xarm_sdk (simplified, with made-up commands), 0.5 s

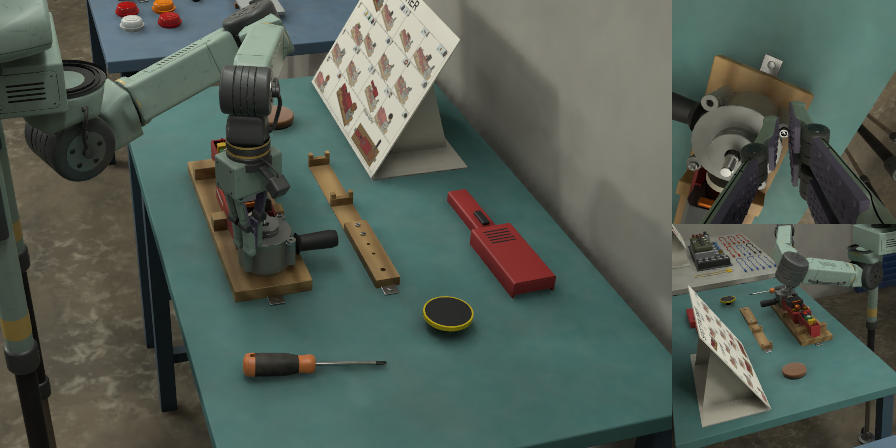R 462 -241 101, 0 0 -100, -93 -37 0, 8. Base. Camera 178 -1494 974, 26 79 -55, 95 -30 3
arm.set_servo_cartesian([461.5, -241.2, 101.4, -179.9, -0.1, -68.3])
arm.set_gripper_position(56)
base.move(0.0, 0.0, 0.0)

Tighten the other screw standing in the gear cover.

arm.set_servo_cartesian([456.1, -239.8, 101.3, -180.1, 0.0, -136.0])
arm.set_gripper_position(0)
